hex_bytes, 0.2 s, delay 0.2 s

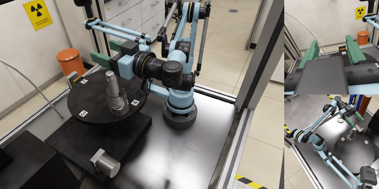R -126 263 468, -81 0 59, 59 0 81, 62. Camera 694, -5 68 73, 100 8 0

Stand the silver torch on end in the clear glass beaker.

80080080080080080056A
